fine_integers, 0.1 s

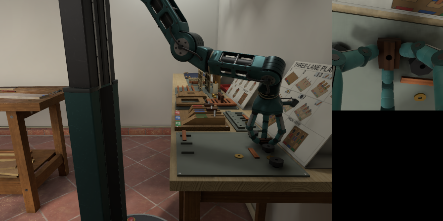R 518 -58 22, 0 0 -100, -20 -98 0, 31, tips 0 -22 152, 23 13 152, -20 12 151. Base. Camera 356 -823 321, -21 94 -26, 98 21 -1
51822,-5804,2240,-31222,3228,-45,3142,0,-2224,15213,2313,1335,15184,-1999,1154,15138,0,0,0

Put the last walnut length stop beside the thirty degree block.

49664,-4901,2299,-31142,3916,-31,1644,0,-1715,14966,1630,846,14961,-1617,980,14944,-4,-1,5
